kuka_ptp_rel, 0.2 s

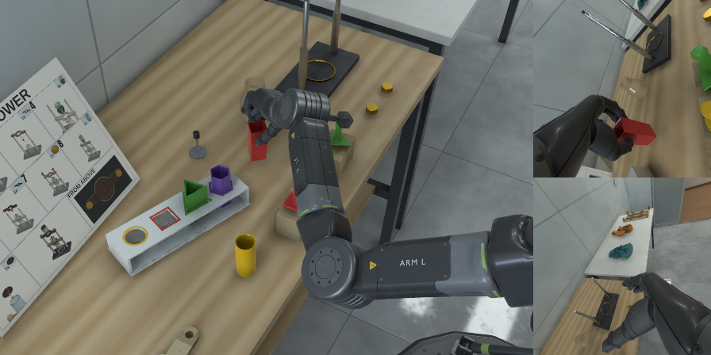R joints 11 134 29 136 -87 80 -9, 382 -304 1201, 76 16 -62, 3 -98 -22, 96, tips 15 -12 123, 21 106 124, 4 106 125, -13 107 122, -28 104 102. L joints 58 11 -56 81 27 -58 0, 623 -29 869, 41 10 -91, -61 77 -19, 30, tips 15 -24 124, 23 -68 125, 6 -68 125, -9 -40 59, -21 -40 53. Torso joints 262. Base. Camera 100 854 1800, 34 -60 -72, -87 -50 1

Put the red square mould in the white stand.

L: PTP_REL {A1 0.44, A2 -0.02, A3 0.22, A4 0.27, A5 0.33, A6 -0.64, A7 -0.07}
L: GRIP(14.7)
L: SET_thumb({thumb_x -1.3, thumb_y -0.6, thumb_z -0.6})
L: SET_ring({ring_x -0.4, ring_y -0.5, ring_z -1.2})
L: SET_little({little_x -0.3, little_y -0.9, little_z -1.7})
